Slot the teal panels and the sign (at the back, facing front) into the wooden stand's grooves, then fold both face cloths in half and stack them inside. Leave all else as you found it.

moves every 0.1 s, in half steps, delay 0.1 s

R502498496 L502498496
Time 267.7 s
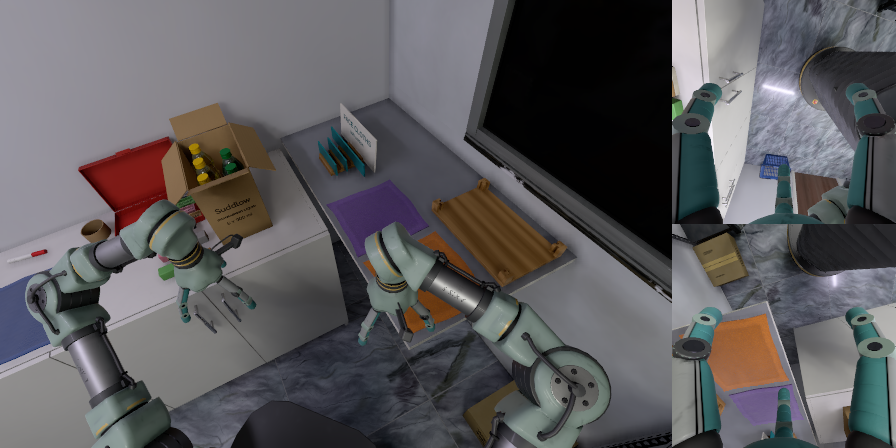C550 R508670325500600500407500536142t500418647i571541647m429541647e559629280 L414660338500600500594500465142t500582647i571459647m429459647e351628325

R502494496 L502494496
R502488496e499492502 L502488496e503490503
R501476498e499480502 L501474498e504478502
R501462498e498466504 L501462498e503464503
R499450497e499454502 L501448498e503452503
R500438496e497442501 L502438496e504442502
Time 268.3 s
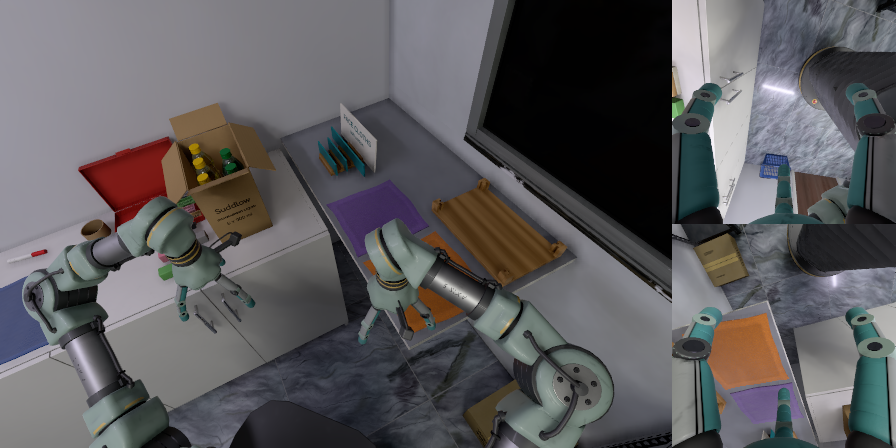C550 R508665325500600500407500536142t500418647i571541647m429541647e559625280 L414655338500600500594500465142t500582647i571459647m429459647e351624325

R500430496e496436500 L502428496e504434500
R502428496e496436500 L502428496e504434500
R501432498e497438501 L502432496e504436500
R501436498e497440501 L502436496e504440502
R501442498e499444502 L502440496e503444503
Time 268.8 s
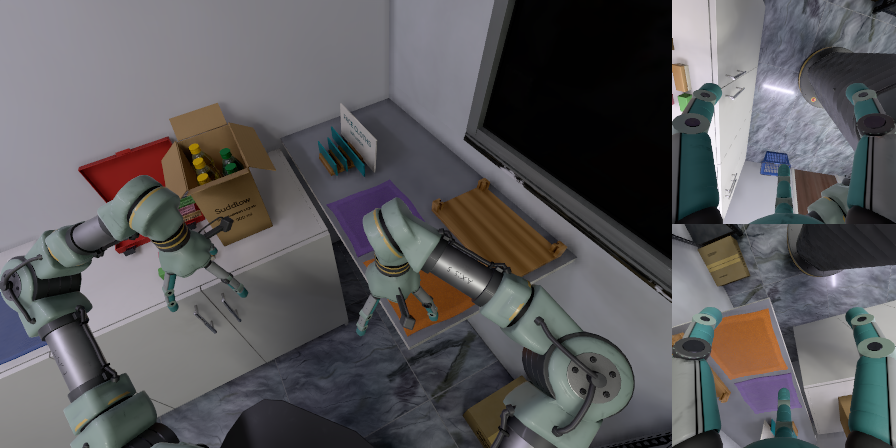C550 R508654325500600500407500536142t500418647i571541647m429541647e559613280 L414643338500600500594500465142t500582647i571459647m429459647e352612325

R502440496e499444502 L501440498e503444503
R502442496e501446503 L501442498e503444503
R502440496e499444502 L502440496e503442503
R502442496e501444503 L502442496e503444503
R502440496e499444502 L502440496e503442503
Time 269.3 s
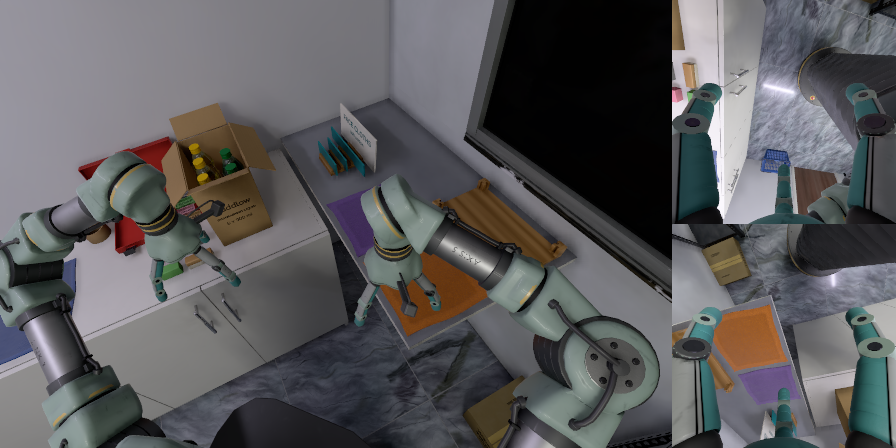C550 R508643325500600500407500536142t500418647i571541647m429541647e559602280 L414632338500600500594500465142t500582647i571459647m429459647e352601325

R502438496e499442502 L502438496e503442503
R502438496e499442502 L502436496e504440502
R501438498e499442502 L502436496e504440502
R501440498e499442502 L502438496e503442503
R501440498e499442502 L502440496e503442503
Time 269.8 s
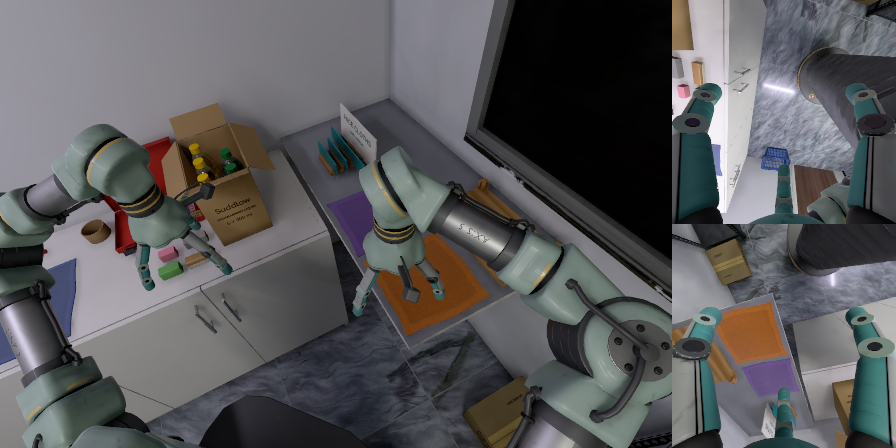C550 R508631325500600500407500536142t500418647i571541647m429541647e559590280 L414621338500600500594500465142t500582647i571459647m429459647e352589325

R502440496e499442502 L502440496e503442503
R502440496e499444502 L501440498e501442503
R502440496e499444502 L499440497e503442503
R502442496e500446504 L500442496e501444503
R500450496e502452505 L502450496e500448506
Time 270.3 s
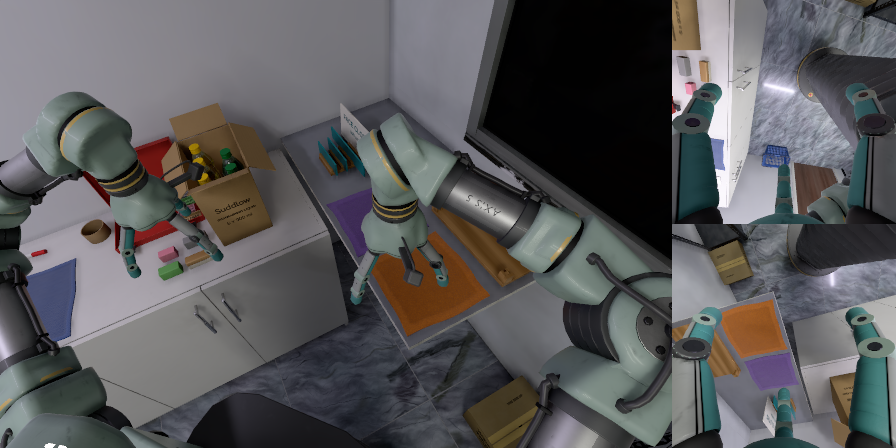C550 R508619325500600500407500536142t500418647i571541647m429541647e559579280 L414609338500600500594500465142t500582647i571459647m429459647e352578325

R500462496e502462505 L502462496e501460507
R502476496 L502476496
hold
hold
hold
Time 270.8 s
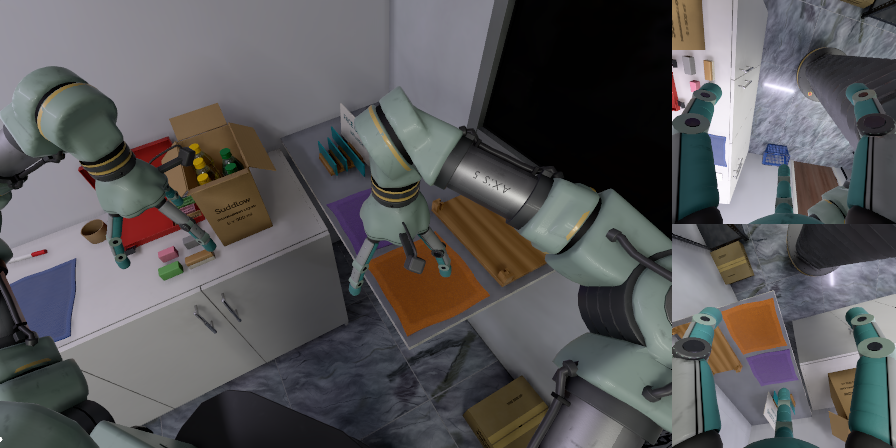C550 R508615325500600500407500536142t500418647i571541647m429541647e559574280 L414604338500600500594500465142t500582647i571459647m429459647e351573325

L502494496
hold
R500496496
hold
B502502497
B508506489
B516512479
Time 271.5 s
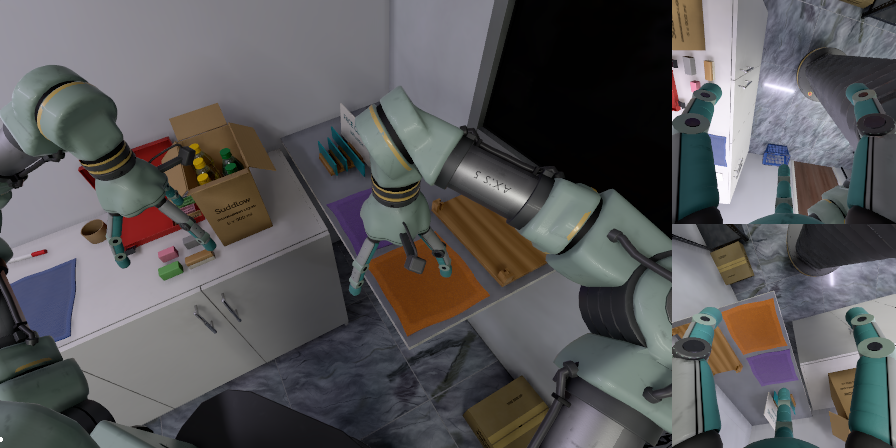C550 R510614325500600500407500538142t500418647i571541647m429541647e559574280 L416604340500600500593500463142t500582647i571459647m429459647e352573328

B523517468
B530523459
B537527450
B544531442
B549534436
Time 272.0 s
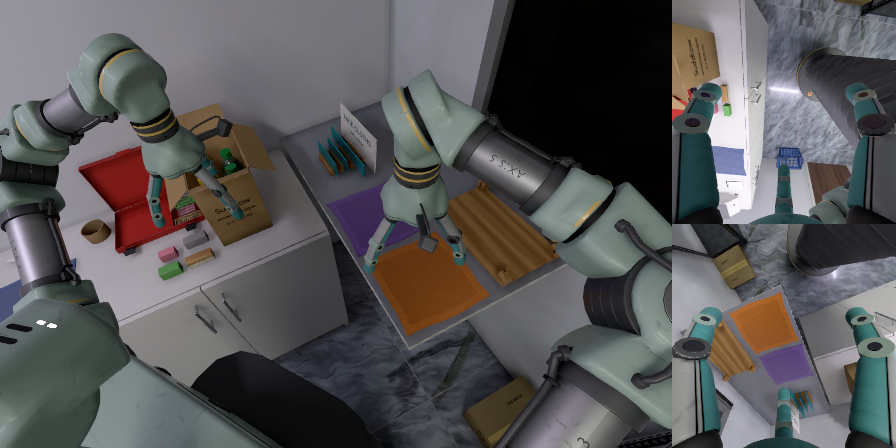C550 R518615335500600500414500551142t500418647i571541647m429541647e561574283 L428604363500600500586500450142t500582647i571459647m429459647e364573361

B552536431
B555538427
B557539424
B558539423
B557539424
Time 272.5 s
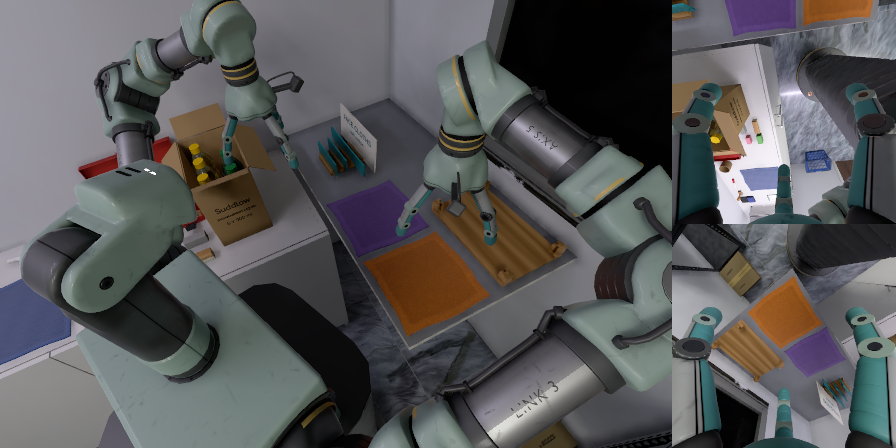C550 R537614347500600500430500572142t500418647i571541647m429541647e565574285 L457604398500600499570500429142t500582647i571459647m429459647e395573412

B555538427
B552536430
B549534435
B544531441
B538527449
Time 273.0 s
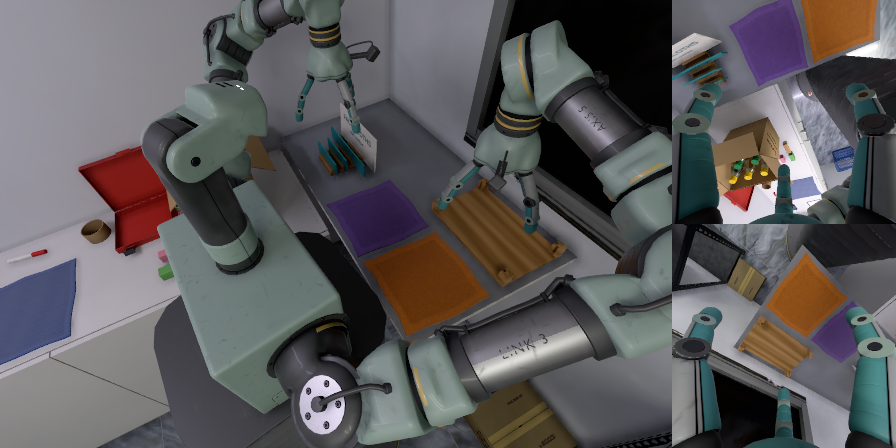C550 R560615354500600500451500587142t500418647i571541647m429541647e569574286 L495604424500600499549500413142t500582647i571459647m429459647e435573451

B531522458
B524518467
B516513477
B509507487
hold
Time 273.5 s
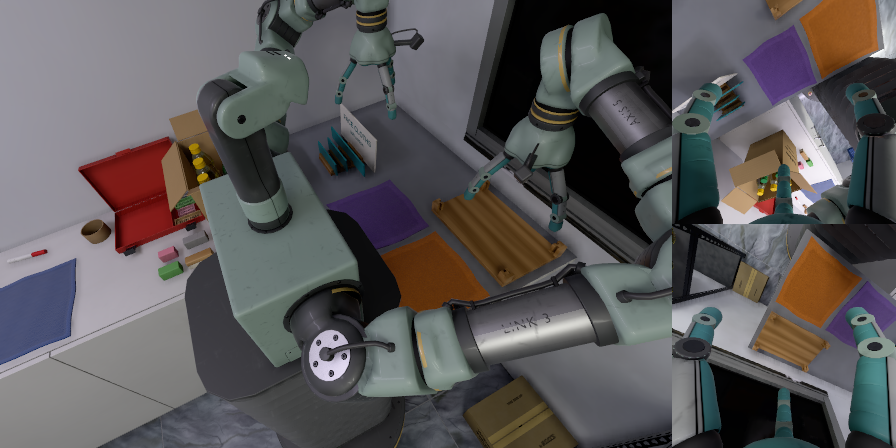C550 R567615355500600500459500591142t500418647i571541647m429541647e571574286 L509604430500600499541500409142t500582647i571459647m429459647e455573465

hold
hold
hold
hold
hold
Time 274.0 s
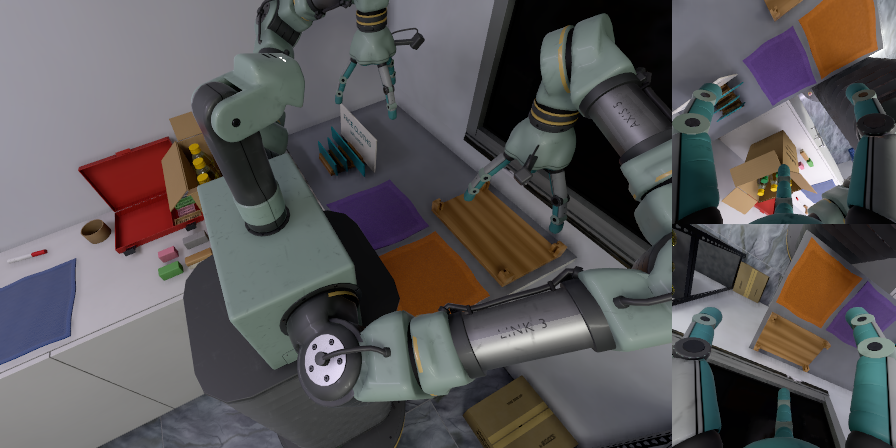C550 R567614354500600500459500591142t500418647i571541647m429541647e571574286 L509604429500600500541500409142t500582647i571459647m429459647e456573465

hold
hold
hold
hold
hold
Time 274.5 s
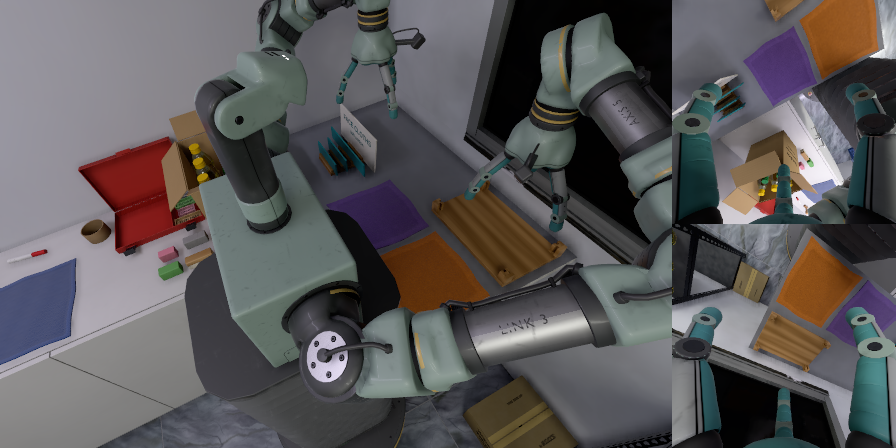C550 R567614354500600500459500591142t500418647i571541647m429541647e571574286 L509604429500600500541500409142t500582647i571459647m429459647e456573465

hold
hold
L491514511500492500500t500492500i493504500m507504500
L480532527500480500500t500488500i489506500m511506500
L467558549500468500500t500489500i490506500m510506500
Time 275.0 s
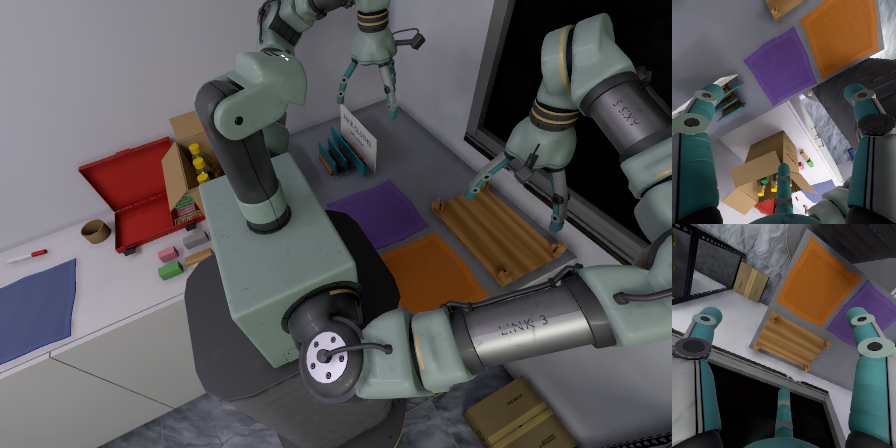C550 R567614354500600500459500591142t500418647i571541647m429541647e571574286 L508606431500600500544500410133t500575647i565463647m435463647e454574466

L456576564500458500500t500491500i491505500m509505500
L450588575500452500500t500494500i490506500m510506500
L448594578500448500500t500495500i490506500m510506500
L448596580500446500500t500495500i491505500m509505500
L448596580502446501500t500493500i490506500m510506500
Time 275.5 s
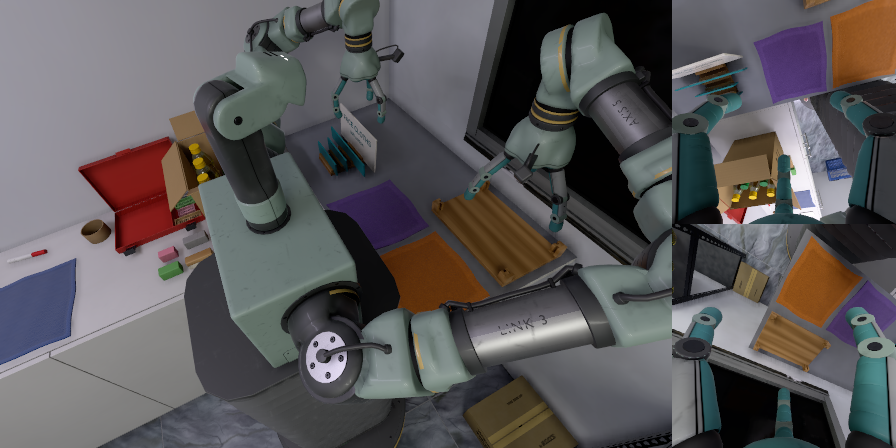C550 R567614354500600500459500591142t500418647i571541647m429541647e571574286 L500622445500600499569499428104t500564647i550471647m450471647e440589471

L448596580502446501500t500492500i490506500m510506500
L448596578502446501500t500492500i490506500m510506500
L448596580501446498500t500492500i490506500m510506500
L450596581501446498500t500491500i490506500m510506500
L449596583503446499500t500491500i489506500m511506500
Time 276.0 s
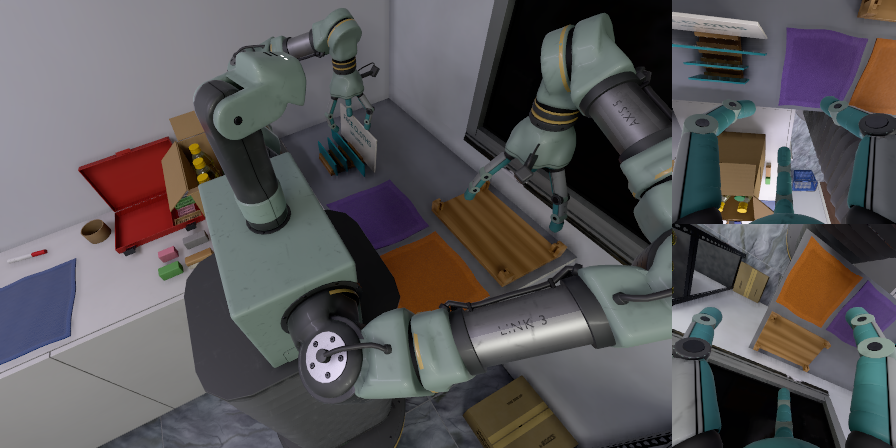C550 R567614354500600500459500591142t500418647i571541647m429541647e571574286 L490643463500600499592499460070t500550647i534480647m466480647e424603472

L449594583502446501500t500489500i489506500m511506500
L448594580502448501500t500488500i489506500m511506500
L448594580502448501500t500488500i495503500m505503500
L448596580502448501500t500487500i495503500m505503500
L448596580502446501500t500487500i497502500
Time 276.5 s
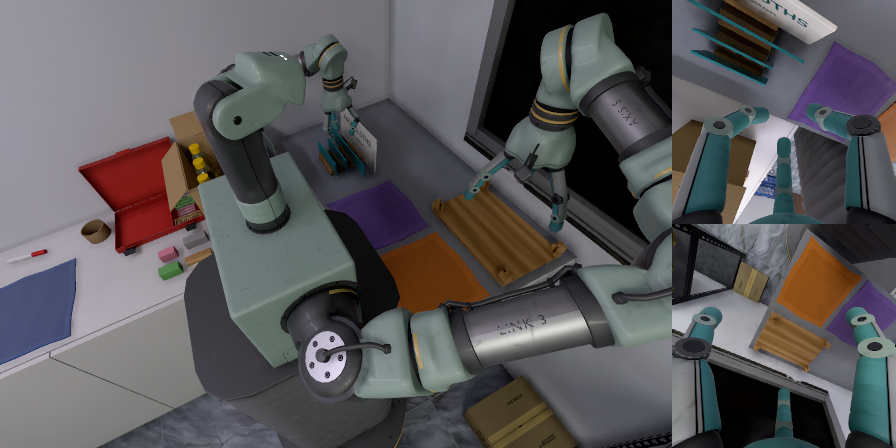C550 R567614354500600500459500591142t500418647i571541647m429541647e571574286 L481660477500600500600500491043t500534647i524486647m476486647e412611469

L449596583500446500500t500496499i493504498m507504498
L448596580501446498500t500487495i481511491m519511491
L450594581501448498500t500495498i495503498m505503498
L451590577503450499500t500487496i489506495m511506495
L457576567502456501500t500503502i510494504m490494504
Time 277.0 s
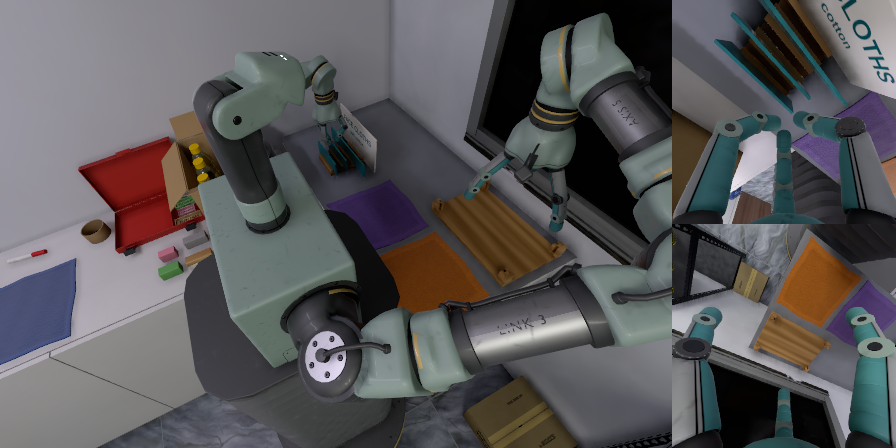C550 R567614354500600500459500591142t500418647i571541647m429541647e571574286 L472679493500600499597500526015t500519644i511493643m488493643e407614467

L466560551502464501500m491495504
L478536532t500507503
L487520516503488499500
Li502499501
hold
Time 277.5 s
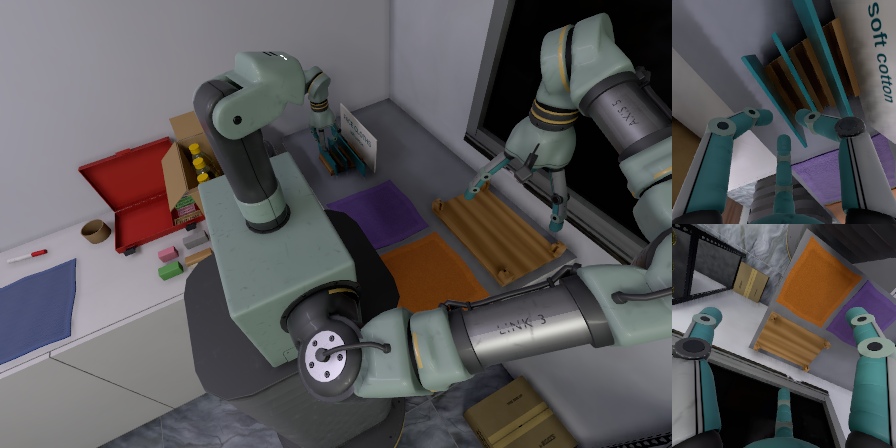C550 R567614354500600500459500591142t500418647i571541647m429541647e571574286 L468688501500600500591500541031t500524646i520488646m480488647e407614467

hold
L499496497500500500500
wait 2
L493518495500498500500
L488540493t500496500i496502500m504502500
L486556492t500495500i496503500
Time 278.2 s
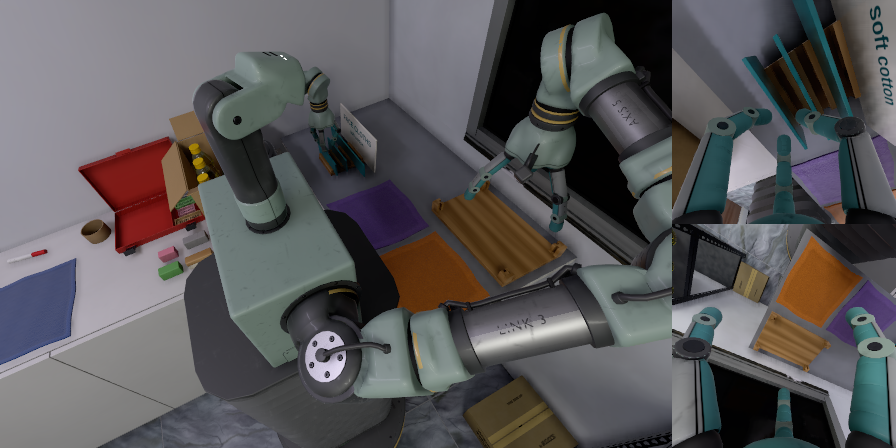C550 R567614354500600500459500591142t500418647i571541647m429541647e571574286 L467689501500600500591500542032t500524646i521488647m480488647e407614467

L490558494t500495500i496503500m505503500
L493542495t500495500i495503500m505503500
Lt500495500i495502500m505503500
L499506497500500500500t500495500i495502500m505503500
L499500497t500495500i495503500m505503500
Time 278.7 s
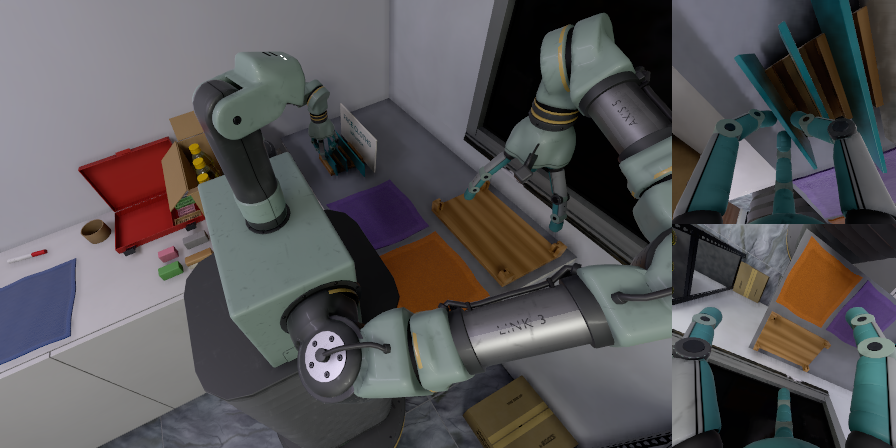C550 R567614354500600500459500591142t500418647i571541647m429541647e571574286 L466698500500600500591500542016t500516647i514492647m487492647e408615467

Lt500495500i495503500m505503500
Lt500497500i495503500m503502500
Lt500501499i495503499m500501499
Lt500501499i494504499
Lt500498499i498502499m503502499
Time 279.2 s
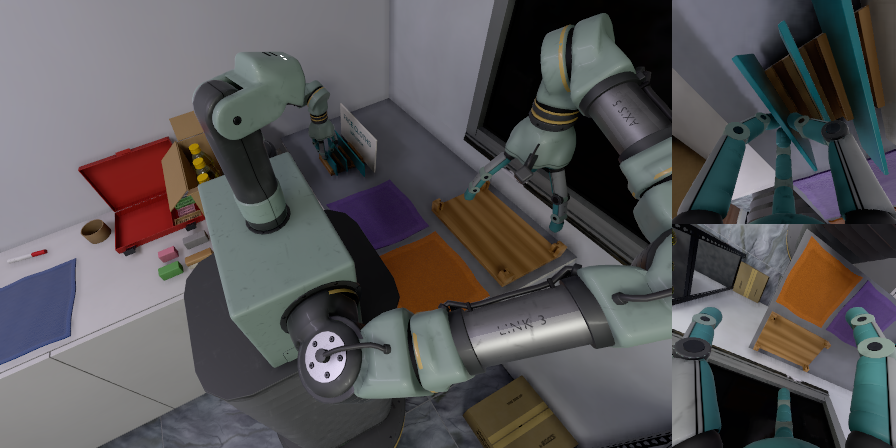C550 R567614354500600500459500591142t500418647i571541647m429541647e571574286 L466698500500600500591500542008t500514647i508495647m490494647e408615467

Lt500489496i489507493m513507494
Lt500481491i481512485m522512486
Lt500477487i475516479m525516480
hold
hold
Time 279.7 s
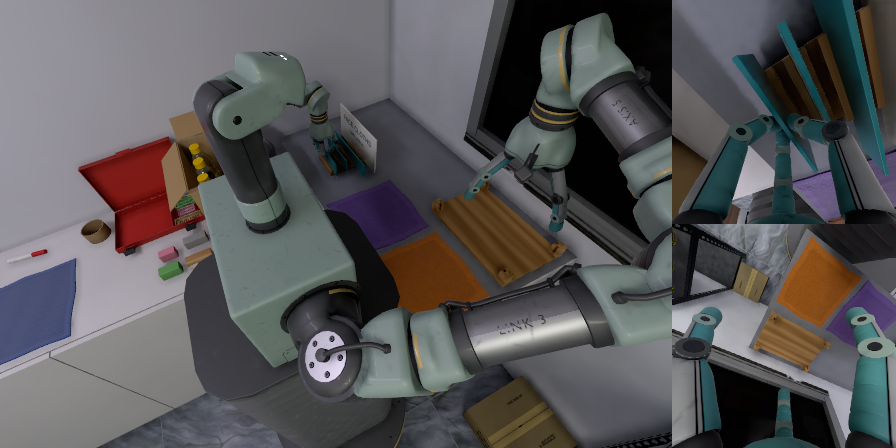C550 R567614354500600500459500591142t500418647i571541647m429541647e571574286 L466698500500600500591500542001t500511646i505495646m495495646e408615467

L498494495
L498492495
L498492495
L498492495
hold
hold
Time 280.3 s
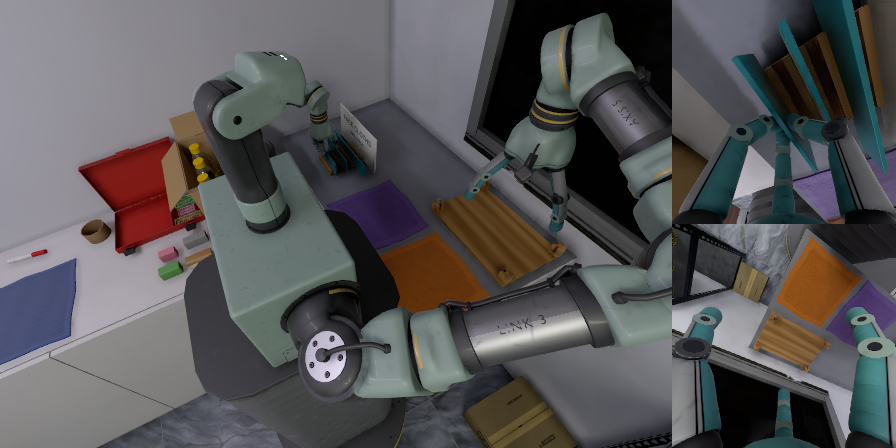C550 R567614354500600500459500591142t500418647i571541647m429541647e571574286 L466698500500600500591500542001t500512646i505495646m495495646e408615467

hold
L497470497
L500442494i477516481m522516482
L507410483500502500500
L518398466500504500500
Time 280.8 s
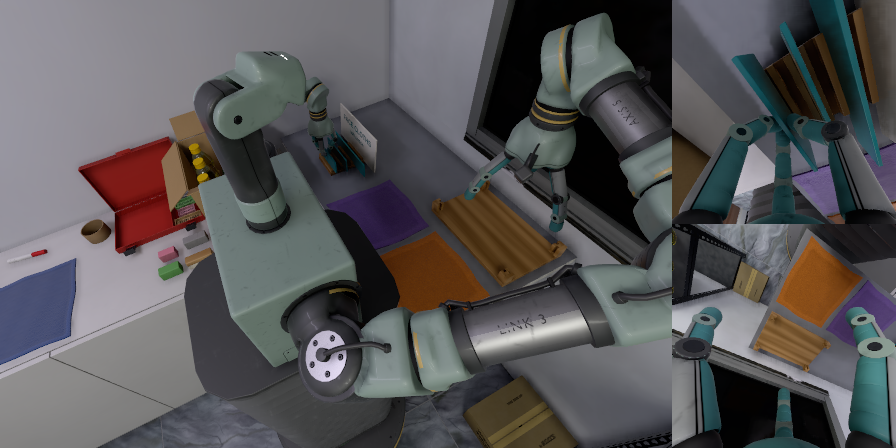C550 R567614354500600500459500591142t500418647i571541647m429541647e571574286 L466692500500600500591500542001t500512646i505495646m495496646e406614466

L538414433500508500500
L557444402500510500500
L572472378500514500500
L579488366500514500500
L580494362500516500500
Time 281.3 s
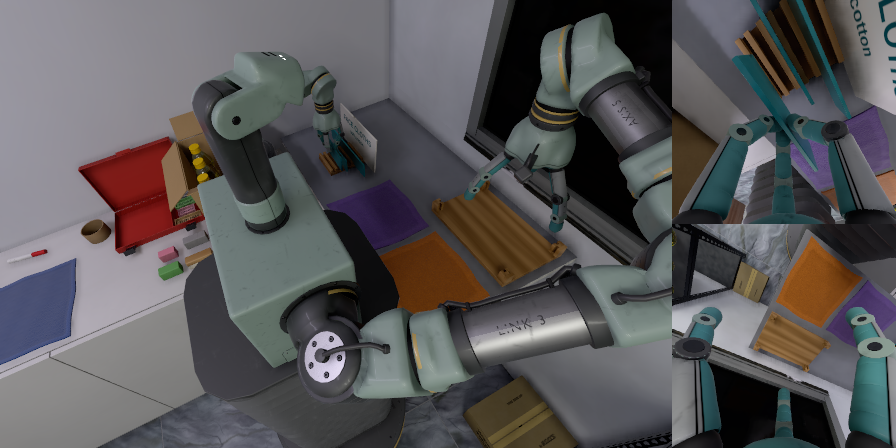C550 R567614354500600500459500591142t500418647i571541647m429541647e571574286 L476681483500600500593500536001t500512646i505495646m495496646e408613467

L581496360500516500500t501478486i478516481
L587496367498518499500
Re500500506 L595496375498522499500e616486533
L610498390498528499500
L624498408500534500500
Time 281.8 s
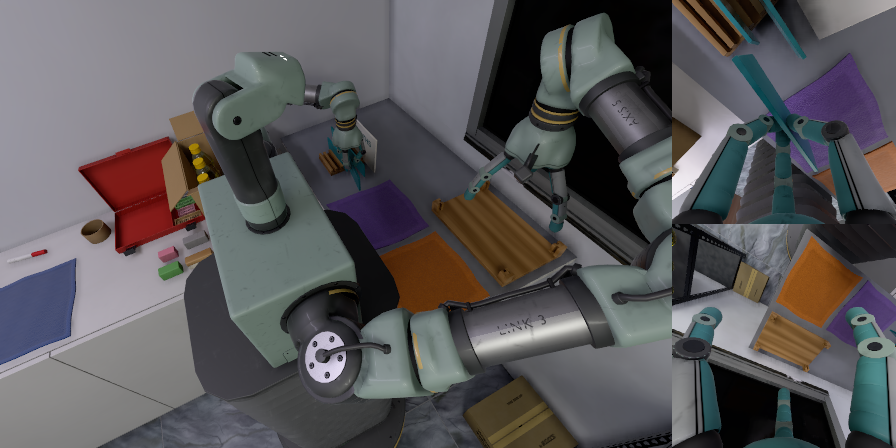C550 R567614354500600500459500591142t500418647i571541647m429541647e571574286 L494681458500600500597500523001t500511646i505495646m495495646e426612473

L638498433500540500500
L647498457500544500500
L652498478499548497500
L654500494499550497500
L654500503499552497500
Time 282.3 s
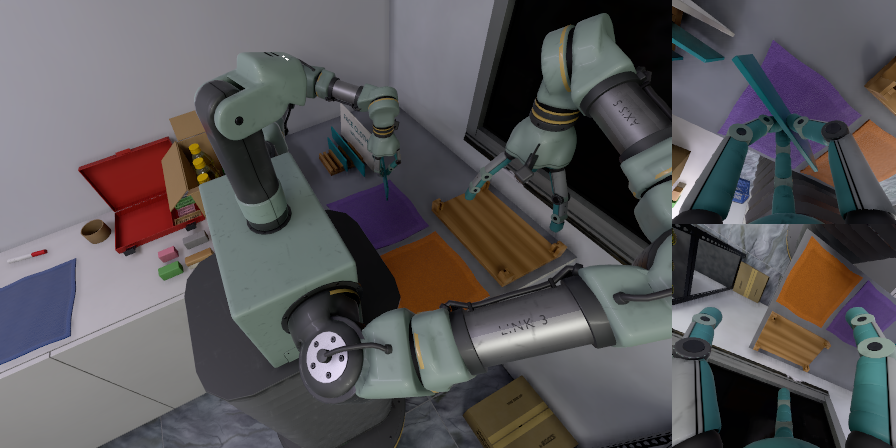C550 R567614354500600500459500591142t500418647i571541647m429541647e571574286 L522682450500600500600500495001t500511646i505495646m495495646e456609473

L657500508501552498500t501478487i479517482m521516482
L659498509501552498500
L657498508501552498500t501478487
L654498509501550498500t501478487
L648498509502550496500t501478486
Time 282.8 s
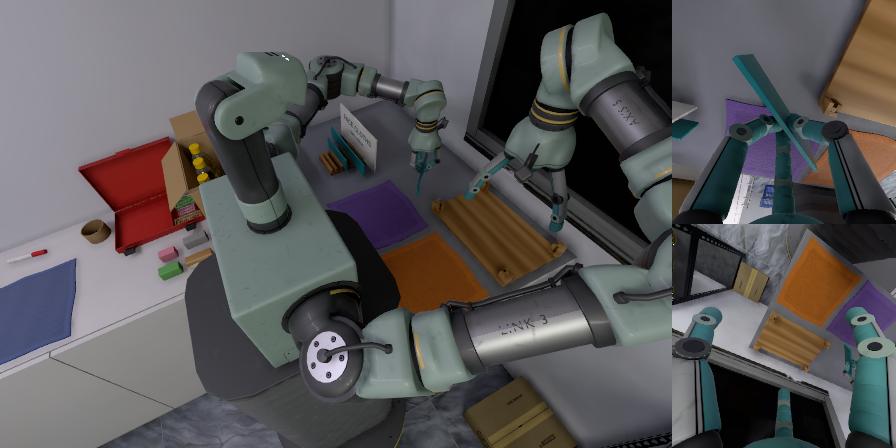C550 R567614354500600500459500591142t500418647i571541647m429541647e571574286 L552682452500600499592500461001t500511646i505496646m495496646e484609465

L629498507502542496500t501478486
L602498505502534496500t501478486
L564496502501522498500t501478486
Lt501478486
Lt501478486
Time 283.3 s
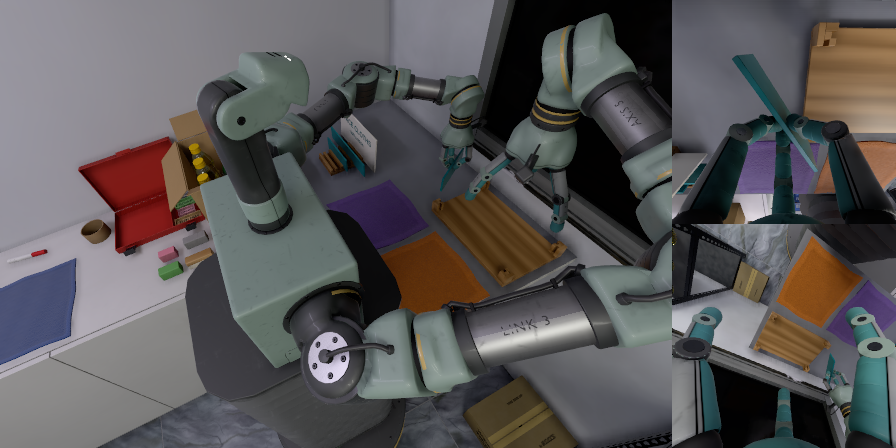C550 R567614354500600500459500591142t500418647i571541647m429541647e571574286 L571683453501600499582499442001t500511646i505496646m495496646e500610454

Lt501478486
Lt501478486m520517482
Lt501477486
Lt501477486
Lt502477486
L498498499t502477486m520516483
Lt502477486
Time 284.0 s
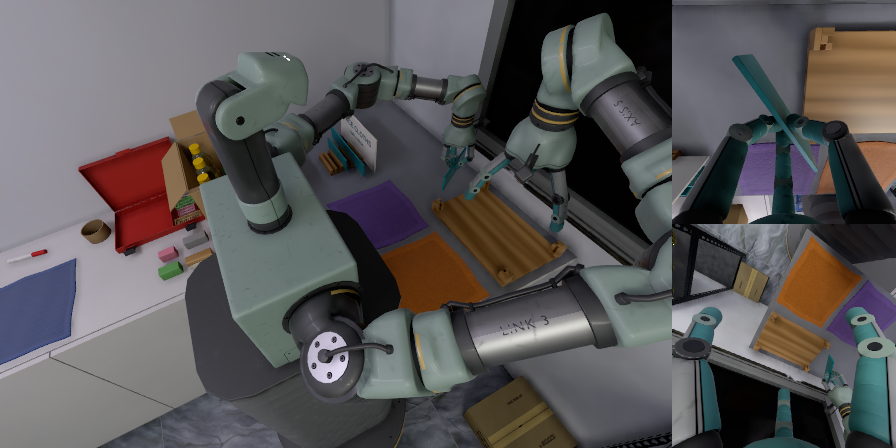C550 R567614354500600500459500591142t500418647i571541647m429541647e571574286 L571683454501600499581499442001t500511646i505495646m495496646e501610454

Lt502477486
Lt502477486i480517482
Lt502477486
Lt502477486
Lt502477485
Lt502477485
Lt502477485m519517483 B500500497
Lt502477485 B498499486
Lt502477486i480517483 B496498471
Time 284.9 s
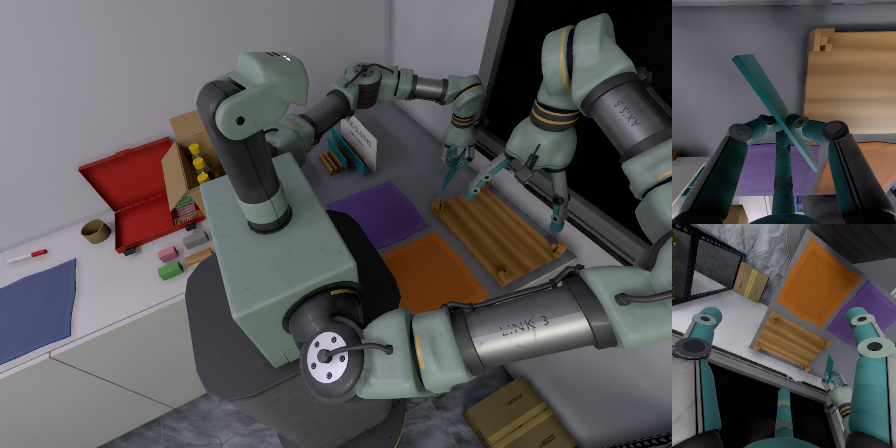C550 R567615352500600500462500592142t500418647i571541647m429541647e570574285 L574683451501600499580499440001t500511646i505496646m494496646e502610453

Lt502477486 B494497456
Lt502477485 B493496444
Lt502477485 B491495434
Lt502477485 B490495427
Lt502477486m519516484 B490495423
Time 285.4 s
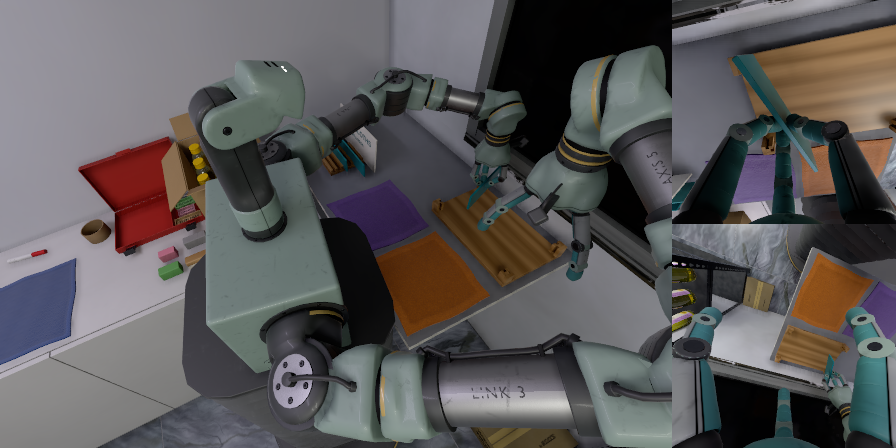C550 R566614322500600500483500599142t500418647i571541647m429541647e556574259 L595683418501600499565499424001t500511646i505496646m494496646e524610438

Lt502477486 B490495423
Lt502477486 B491495427
Lt502477485 B491495435
Lt502477485m518517484 B493496444
Lt502477485 B494497457
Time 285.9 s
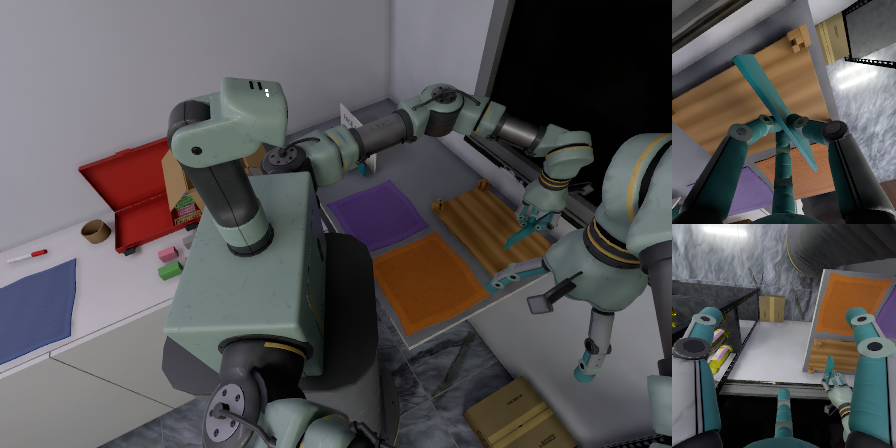C550 R559614295500600500505500600142t500418647i571541647m429541647e532574233 L608683382500600499547499412001t500511646i505496646m494496646e545610414

Lt502477485 B497498471
Lt502477485 B498499487
Lt502477485
Lt502477485
Lt502477485
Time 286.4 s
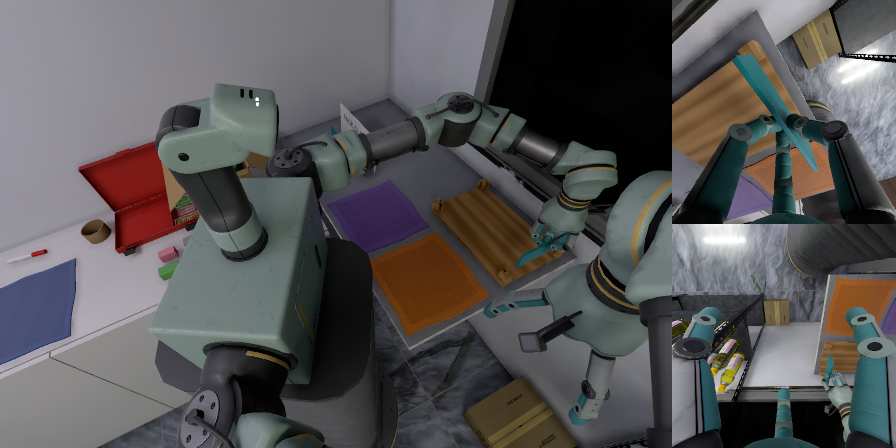C550 R557614289500600500510500599142t500418647i571541647m429541647e526574228 L610683373500600499542499409001t500511646i505496646m494496646e549610408

Lt502477485
Lt502477485
Lt502477485
L496496498t502477485
Lt502477485m517516485
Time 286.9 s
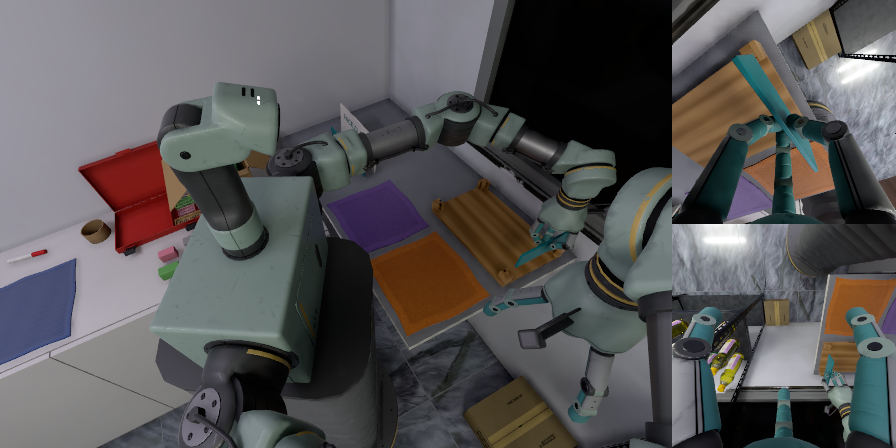C550 R556614289500600500510500599142t500418647i571541647m429541647e526574228 L610683373500600499542499409001t500511646i505496646m494496646e549610409

Lt502477485
Lt502477485
Lt502477485
Lt502477485
Lt502476485
Lt502476485
L490498503t502476485
L487502505498500499500t502476484
L487512505t503476484i481517483
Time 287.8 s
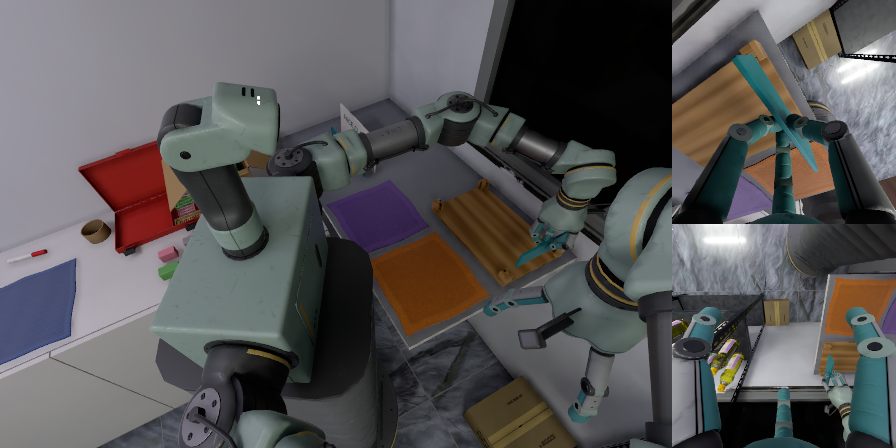C550 R556614289500600500510500599142t500418647i571541647m429541647e526574228 L609683374500600499542499409001t500511646i505495646m494496646e548610409

L490522503t503476484
L494530500t503476485
L494532500t503476485i481517484
L496526498t503476485
L496518498t503476485
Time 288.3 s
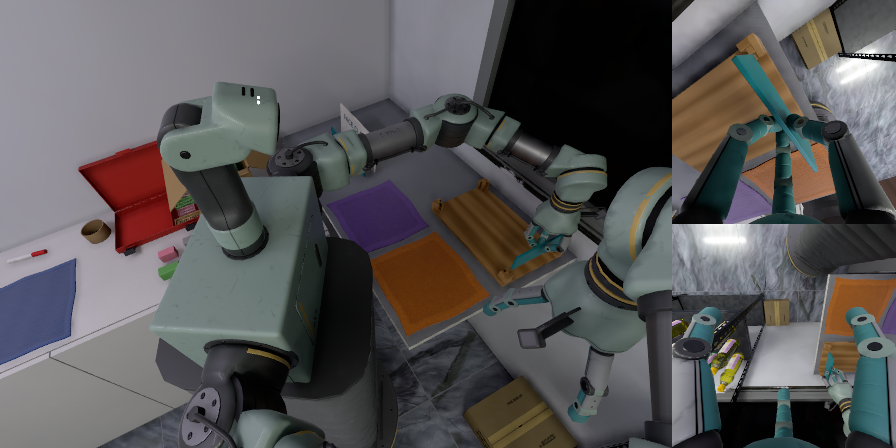C550 R556614289500600500510500599142t500418647i571541647m429541647e526574228 L608688374501600498542498409001t500511646i505495646m494495646e548613410

L496514498t503476484i480517483
L496510498t503476484
L496508498t503476484
Lt503476484i481517483m516517485
L496502498t503476485
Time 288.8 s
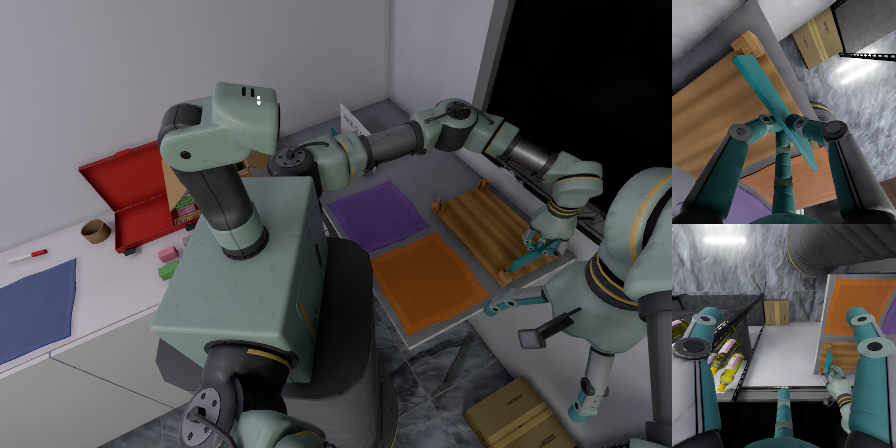C550 R556614289500600500510500599142t500418647i571541647m429541647e526574228 L608691374501600498542498409001t500511646i505495646m494496646e548615410

Lt503476484
Lt503476485
Lt503476485
Lt503476485
Lt503476485
Lt503476484
Lt503476484i481518483
Lt503476484
L498502499t503476485m516517486
L496510498t503476485i481517484
